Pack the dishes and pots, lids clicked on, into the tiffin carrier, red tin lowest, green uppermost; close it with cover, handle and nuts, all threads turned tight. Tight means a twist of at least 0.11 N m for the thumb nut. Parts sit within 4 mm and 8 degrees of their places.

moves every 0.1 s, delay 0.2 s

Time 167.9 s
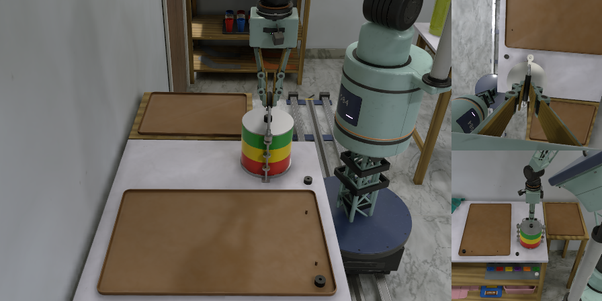C537 R528660528501600501400501507024e578477569

hold
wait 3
R500487498
R500474494
R503467482500499500500
R505471468500499500503
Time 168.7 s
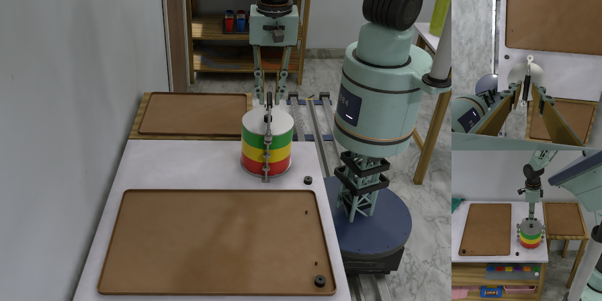C537 R528655527501600501400501507030e582475572

R514482457500499500503
R522495455500498500503
R529513462
R532528475499499499500
R529541487
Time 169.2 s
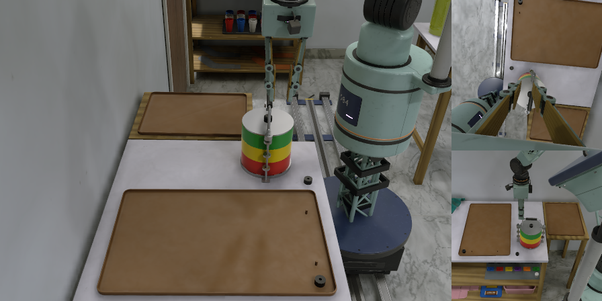C537 R537648507500600502400499504033e589475565

R524549494498499499500
R521553498
R520554500
R519554501
R517553502
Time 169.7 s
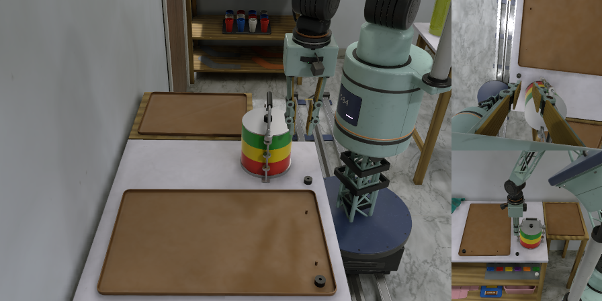C537 R549671504500600502400500503033e584482551

R515550503498499500500
R513544502
R509534502
R506523501
R503512501
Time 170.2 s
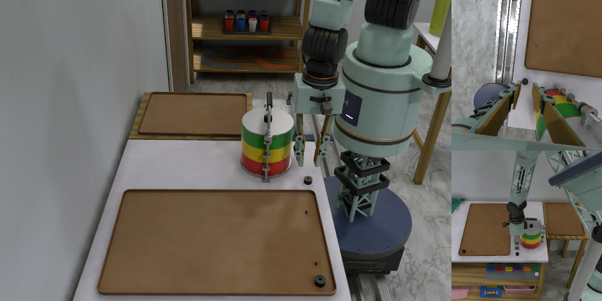C537 R557698504500600500400500502033e573499528

R501505500
hold
hold
R500500500
hold
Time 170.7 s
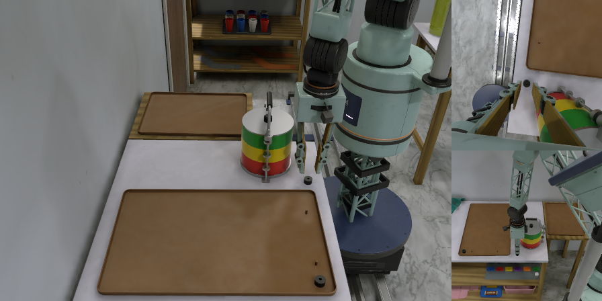C537 R558702505500600500400500502033e572502525

hold
R500512500
R500523500
R500526499
R501518500
R500510500500500500500
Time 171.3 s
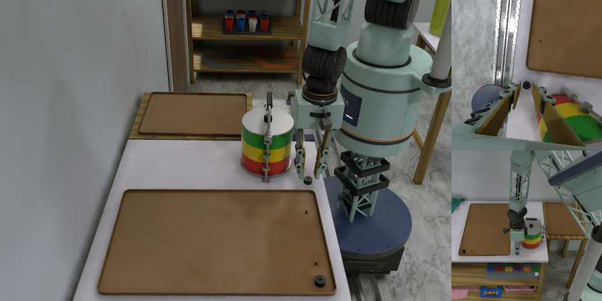C537 R558709505500600500400500502033e568508520

hold
hold
hold
R500500500500500500479
hold
hold
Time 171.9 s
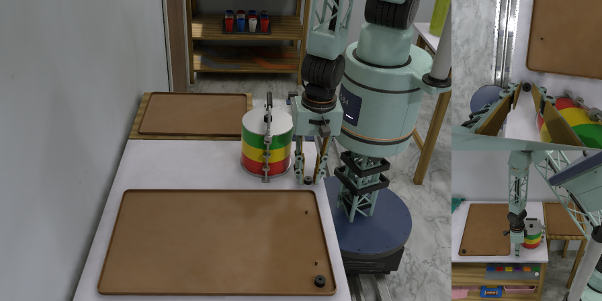C537 R558712505500600500400500502033e566510518

hold
hold
hold
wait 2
R499486500
R498471500500499500500
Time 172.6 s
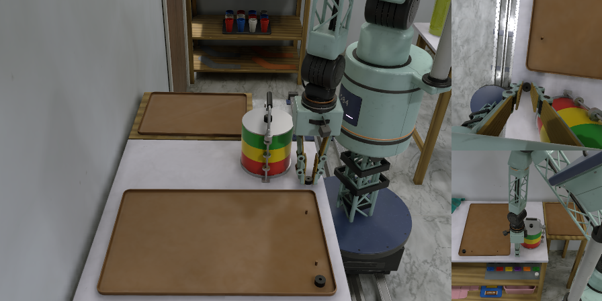C537 R558712505500600500400500502023e566510518

R494457501500498500500
R488451500500496500500
R485446501501495499500
R484445501501494499500
R481447500501494500500
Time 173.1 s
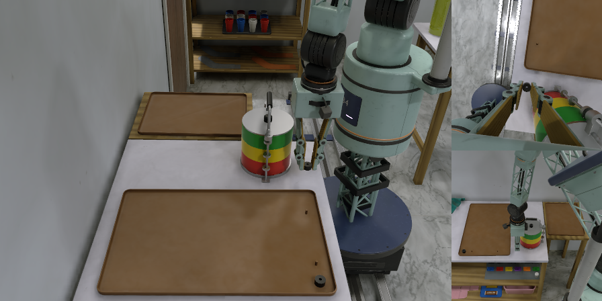C537 R554692505500600499400500498023e575493536

R478448500501493500500
R472451500501491500500
R467455501501489500500
R465462501501488500500
R466469501501489501500
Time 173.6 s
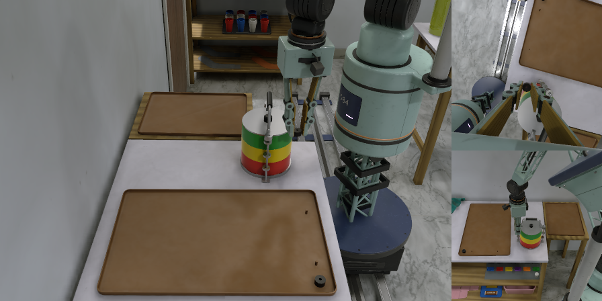C537 R544667505501600499401500486023e582482553

R471481500500491501500
R479492500500493501500
R488501500
R496503500
R500502500
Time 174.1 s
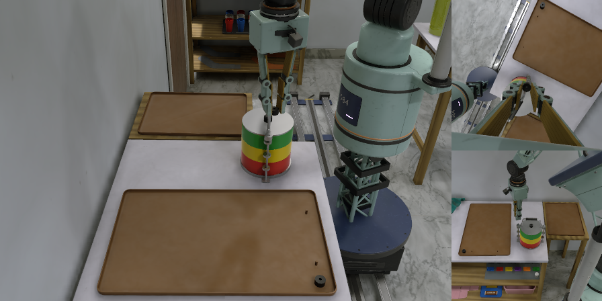C537 R527653505501600499405501468023e580479561

hold
hold
hold
hold
R499508501
R499516503
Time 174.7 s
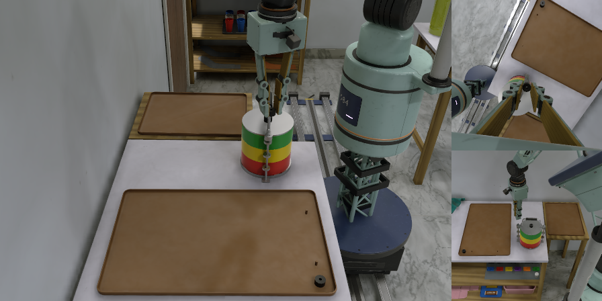C537 R527654505500600500405500468023e580479561

R499523503
R500524502
R499520500
R500513500
R501506501
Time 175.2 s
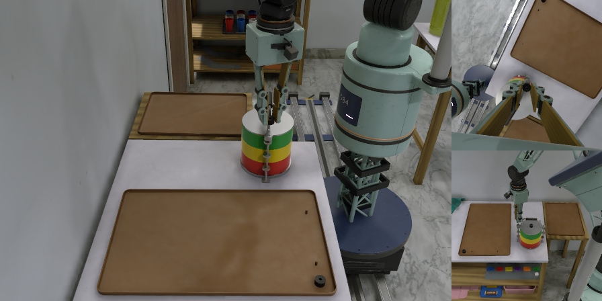C537 R527662506501600500405501468023e575483556

R500502500
hold
hold
hold
R500502500
R500504500
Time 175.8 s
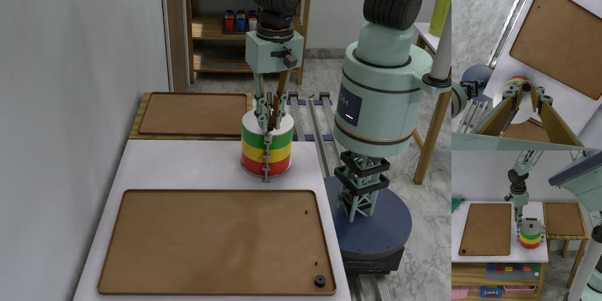C537 R527666506500600500405500468023e573484555

R500506500
R500506500
R500499500
hold
hold
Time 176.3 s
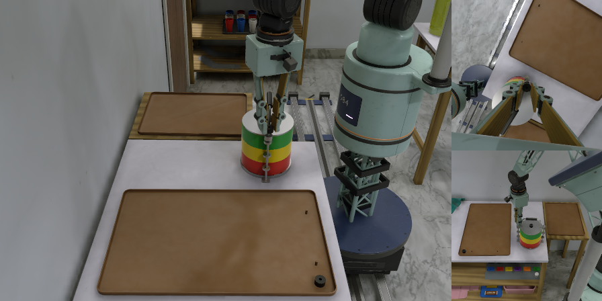C537 R527668506500600500405500468023e573485554

hold
hold
R500500500
hold
R500501500
R500502500
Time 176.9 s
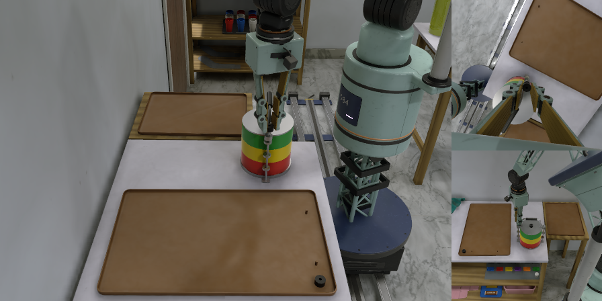C537 R527667506500600500405500468023e573485554

R500503500
hold
hold
R500501500
R500502500
R500503500
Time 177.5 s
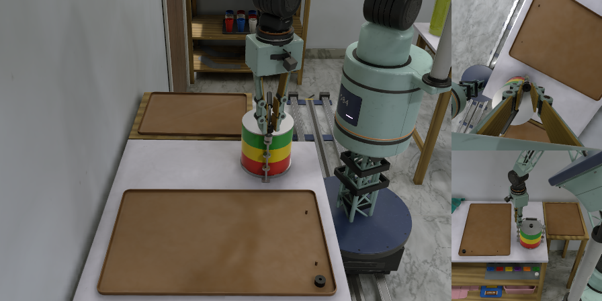C537 R527668506500600500405500468023e572485553

hold
R500502500
R500502500
R500503500
R500502500
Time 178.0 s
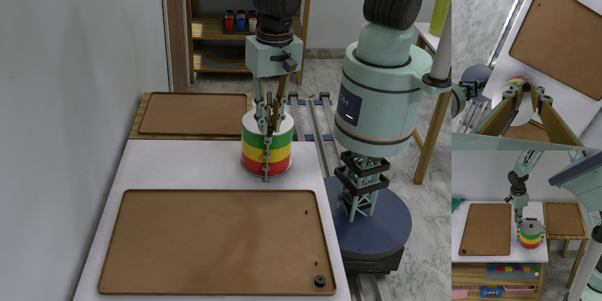C537 R527669506500600500405500468023e572486553

R500502500
R500502500
R500502500
R500502500
hold
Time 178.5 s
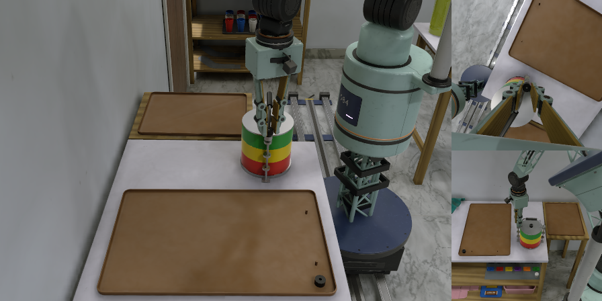C537 R527670506500600500405500468023e571486552

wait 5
R501502500
R501502499
R499502499
hold
R499502499500500500500
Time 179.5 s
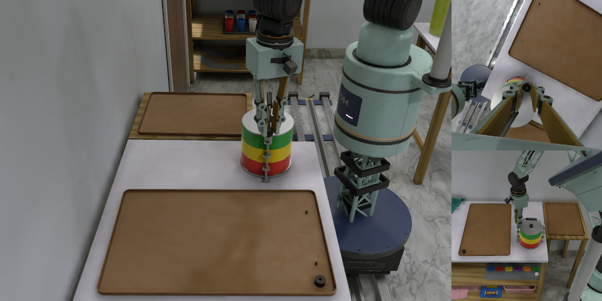C537 R527670506500600500405500468023e571486552

R499502500
hold
R498502501
R499502501
R500502502
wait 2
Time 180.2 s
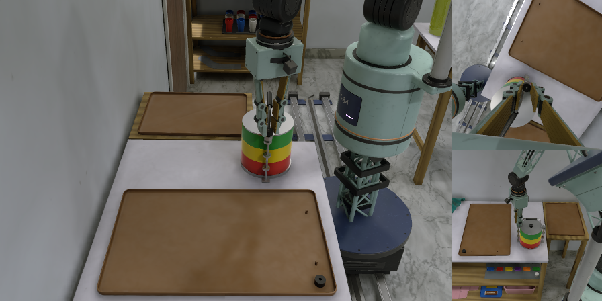C537 R527670506500600500405500467023e571486552

R501502501
R502502502
R502502501
hold
R502503500
R502502499
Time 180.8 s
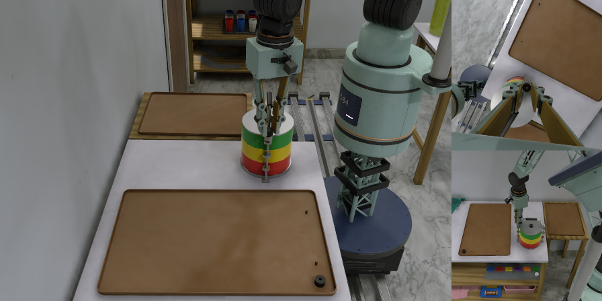C537 R527670506500600499405500468023e571486552

hold
R501503499
R501502498
R500502497
hold
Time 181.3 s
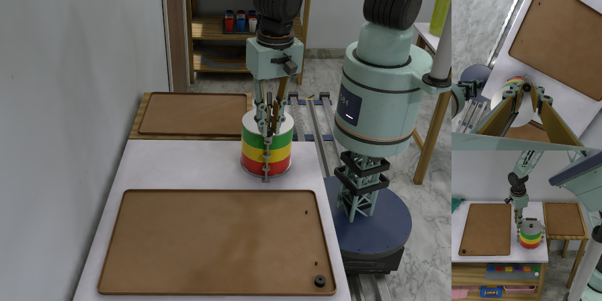C537 R527670506500600500405500468023e572486552

R499502498
R498502499
R498502501
R499502502
hold
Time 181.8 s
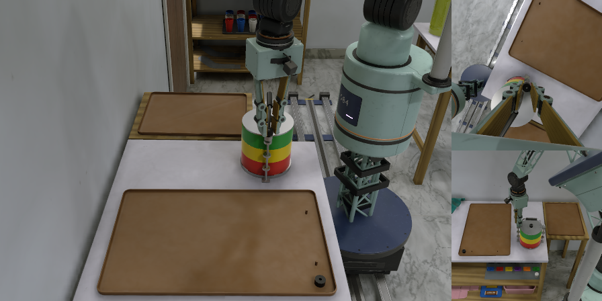C537 R527670506500600500405500467023e571486552

R500502502
R501502501
hold
hold
R500502502
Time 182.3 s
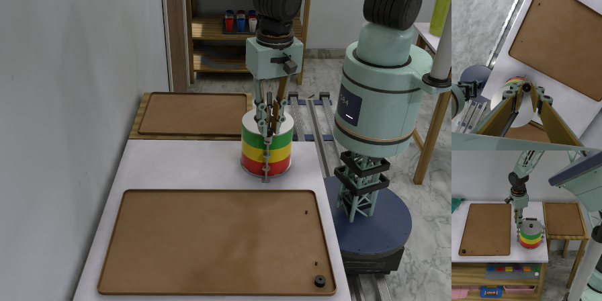C537 R527670506500600499405500468023e571486552

R500502503
R499503504
R500502505
R500502503
R501502501
R502503501500500500500
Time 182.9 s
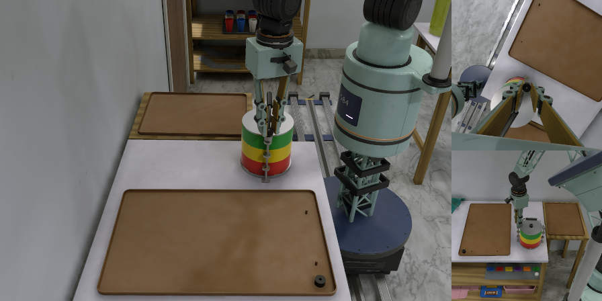C537 R527670507500600499405500467023e571486553

R501502501
R501501500
R501500499
R500499499
R500500499
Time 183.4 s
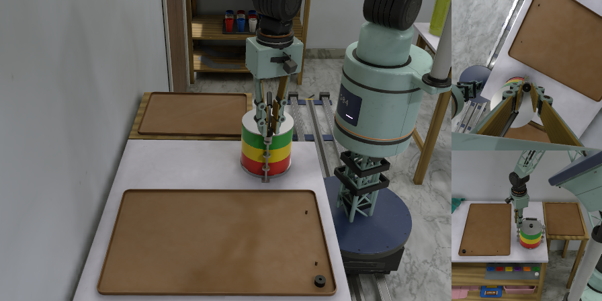C537 R527670506500600499405499468023e572486553

R500501499
R500502498
R500503498
R500503497
R501502495
R500502495
R500502498
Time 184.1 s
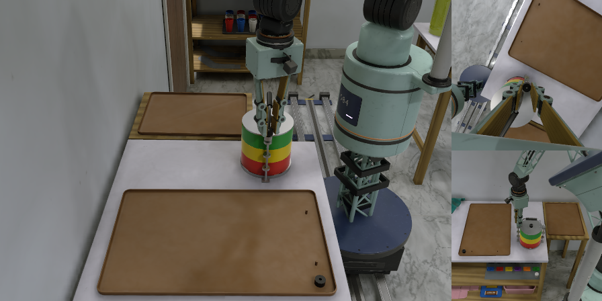C537 R527670506500600499405500468023e571486552

R499502501
R499500502499499500500
R499499503
R500499503
R500500502
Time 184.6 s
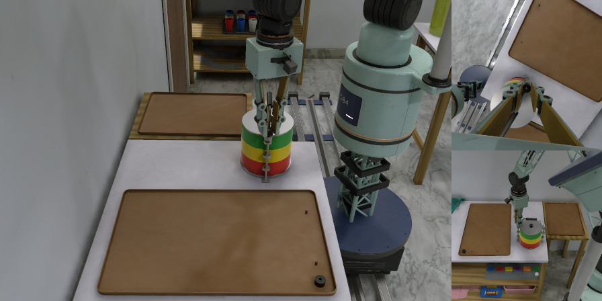C537 R527670506500600498406500467022e571486553

R500501502
R500502502
R500503503
R500503502
R501501501
R501500500
R501500499
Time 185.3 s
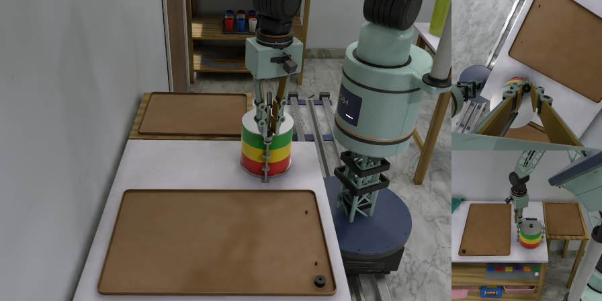C537 R527670506500600498406499467022e571486553

R501501498
hold
R501502498
R500502499
R500502500
R499501501
R499500501
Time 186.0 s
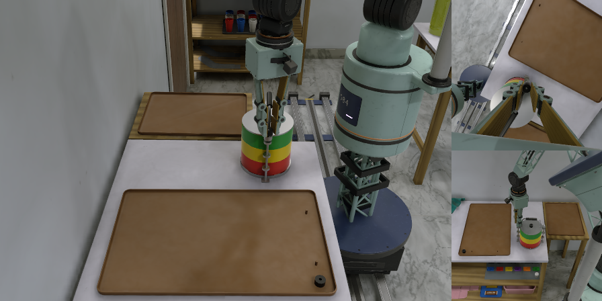C537 R527670506500600499406500467022e571486552

R499499501
hold
R500501501
R500502501
R499503501
hold
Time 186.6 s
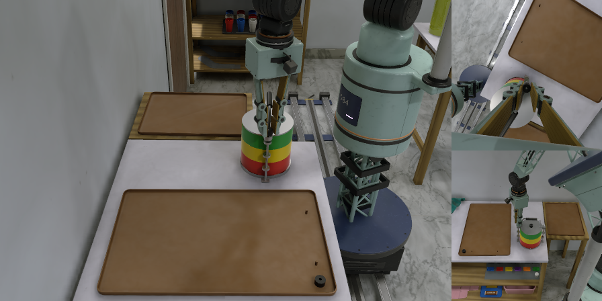C537 R527670506500600498406500467022e571486553

R500503501
R499502501
R498502502
R499502503
hold
R500500500
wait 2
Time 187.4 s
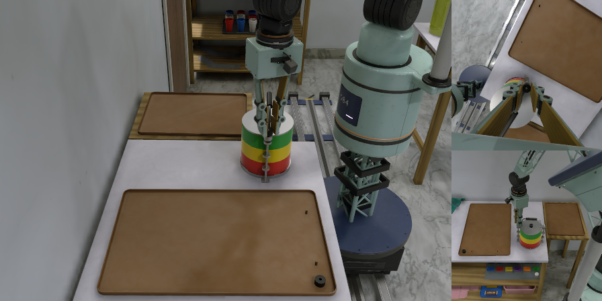C537 R527670506500600498406499466022e571486553

hold
hold
R499501500501507500500
R500502500502515500500
R500502500502525500500
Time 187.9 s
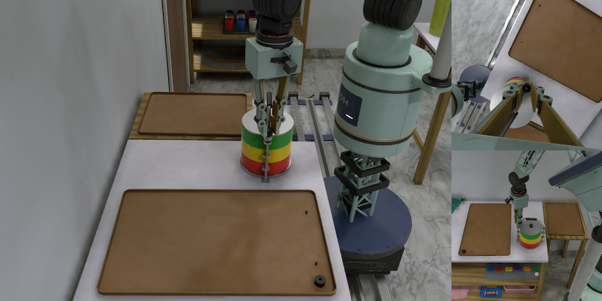C537 R527670506500600499405500470022e571486552

R500502500500531500510
R500502501499522500504
R500502502500509500500
R501501507
R501500512
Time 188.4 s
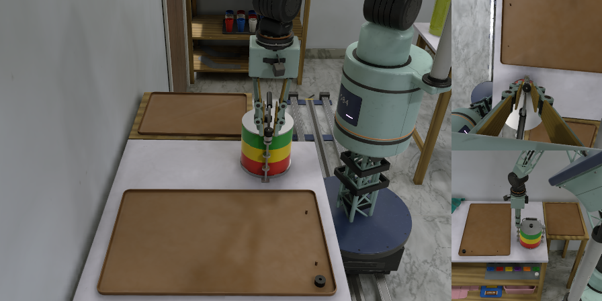C537 R526671506500600500400500507026e571487552

R499500510
R498500502
R498500486
R498500474
R500501479
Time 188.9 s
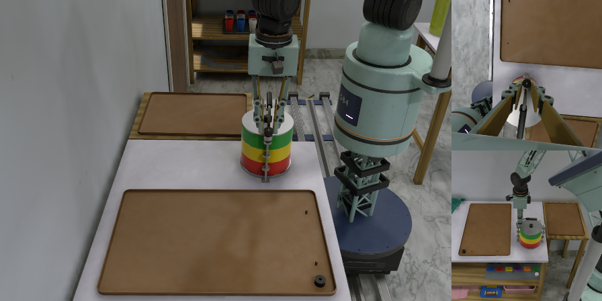C537 R526671508500600500400500507026e571486553

R503500494
R504499514
R503499526
R500500522
R497500506
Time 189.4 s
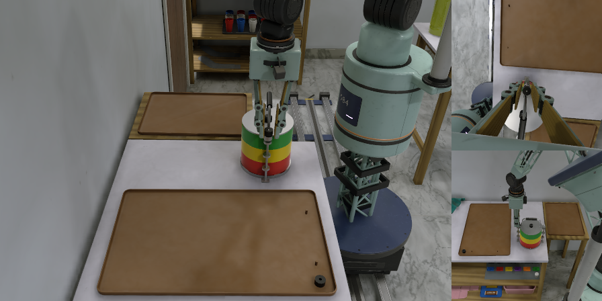C537 R527671506500600500400500507026e571487550

R496501486
R498500475
R500500479
R503500493
R504499514
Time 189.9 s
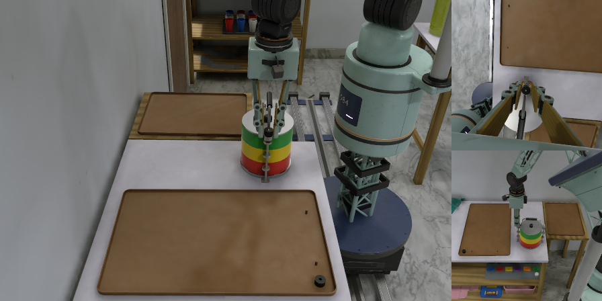C537 R526671502500600501400500507026e571488549

R503500526
R501500522
R498500507
R496500487
R497500475
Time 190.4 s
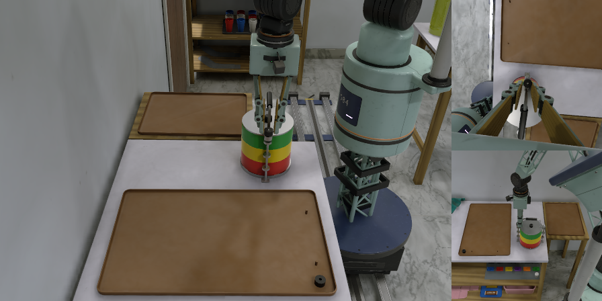C537 R527671510500600499400500507026e571486554

R500500478
R503501494
R504500515
R502500526
R501499521
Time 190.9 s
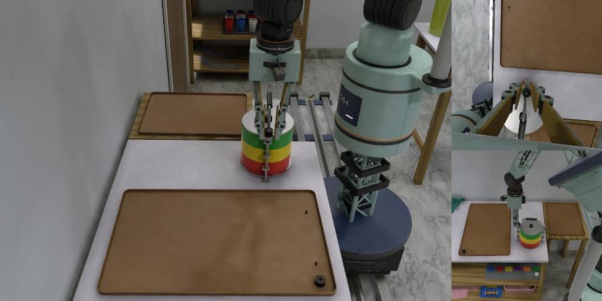C537 R527671504500600501400500507027e571487551

R497499506
R496501486
R497501475
R500500478
R503500494
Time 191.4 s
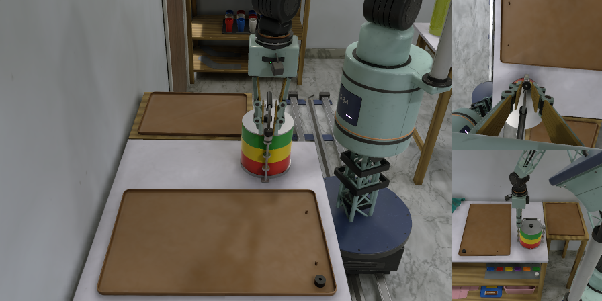C537 R526671506500600500400500507026e571486553

R504499514
R502500526
R501500522
R498500506
R496501486
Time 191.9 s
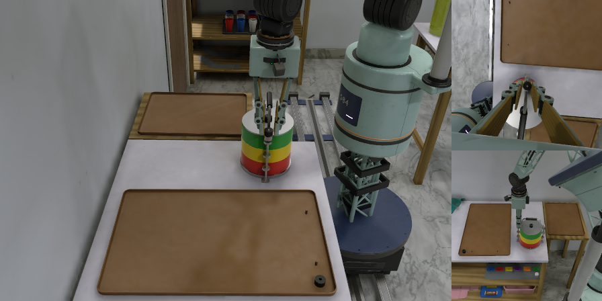C537 R527671510500600499400500507026e571486554

R497500475
R500500479
R503500493
R504500514
R502500526
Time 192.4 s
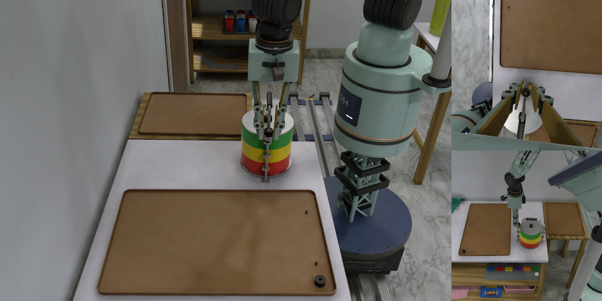C537 R527671502500600501400500507026e571488549

R500500522
R498500506
R496500486
R497500475
R500500479
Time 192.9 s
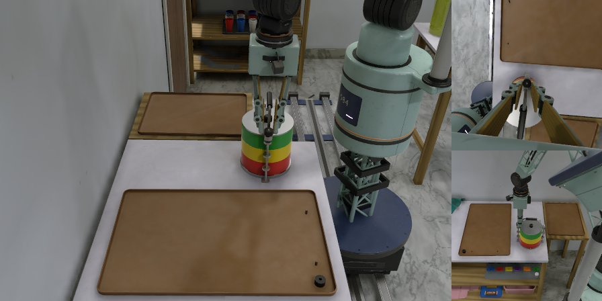C537 R526671508500600500400500507027e571486553

R503500493
R504499514
R503500525
R501500515
R499500496
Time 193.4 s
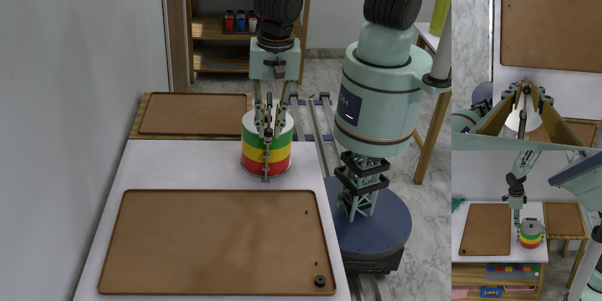C537 R527671508500600500400500507026e571486552

R498501490
hold
hold
hold
R500500508
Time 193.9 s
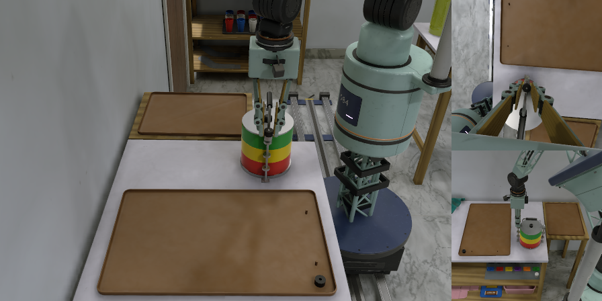C537 R527671506500600500400500507026e571487552

R500500514
R499499512
R498500502
R497500486
R497500474
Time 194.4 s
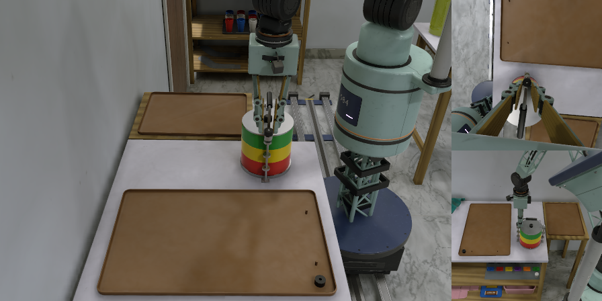C537 R526671510500600500400500507027e571486554

R500500478
R503500493
R504500513
R502500525
R500500522
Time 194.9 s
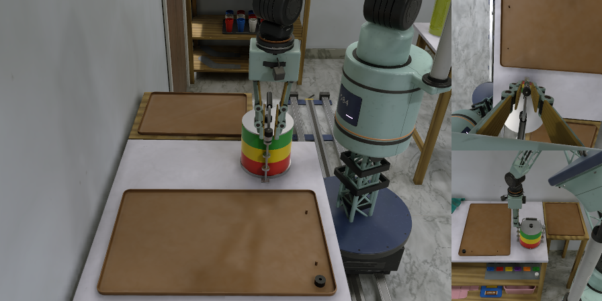C537 R527671505500600501400500507027e571487551

R497500506
R496501486
R497500474
R500500478
R503500493
